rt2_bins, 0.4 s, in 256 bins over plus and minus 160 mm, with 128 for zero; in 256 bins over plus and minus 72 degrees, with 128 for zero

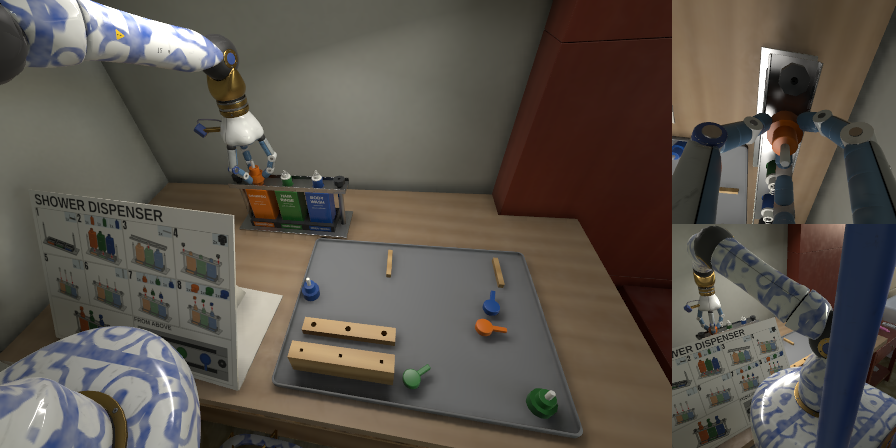R 638 23 152, 0 0 -100, 93 -37 0, 29, tips 0 -22 147, 20 11 146, -20 11 146. Base. Camera 77 -324 538, 71 21 -68, 20 -98 -9

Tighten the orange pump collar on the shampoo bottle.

0 127 128 126 128 128 40 229 128 128 128 128 128 128 128 128 128 128 128 128
